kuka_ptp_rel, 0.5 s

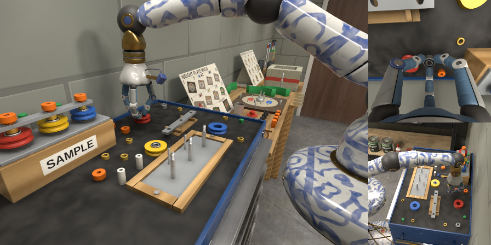R joints 4 53 32 57 -26 75 -37, 654 117 59, 2 1 -100, 50 87 2, 21, tips 0 -19 147, 15 9 146, -17 9 147. Torso joints 574. Base. Camera 234 569 295, 45 -79 -41, -87 -50 1

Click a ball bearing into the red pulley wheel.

PTP_REL {A1 -0.60, A2 10.02, A3 -1.68, A4 -21.25, A5 -1.01, A6 8.95, A7 -9.52}
GRIP(5.6)
